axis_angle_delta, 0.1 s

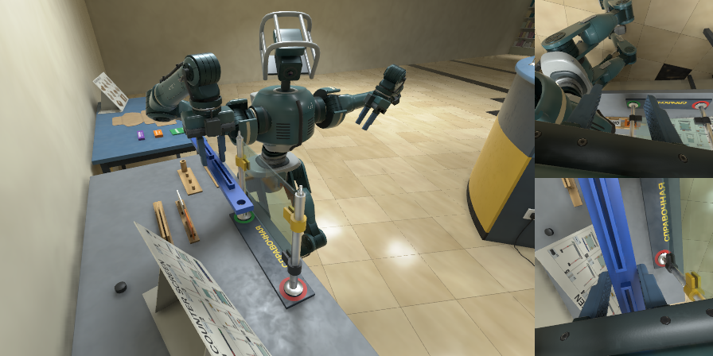R 404 -424 414, -2 1 -100, 1 100 1, 35. L 237 242 339, -16 -40 -90, 94 -35 -1, 56. Base. Camera 996 -573 721, -76 39 -52, 45 89 0

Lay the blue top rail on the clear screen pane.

right position: -1.8 4.9 0.9; rotation: 0.28 -0.35 0.89 1.1; gripper: 0.1
left position: 0.0 0.0 0.0; rotation: -0.75 -0.63 0.22 0.1
base: 0.0 0.0 0.0
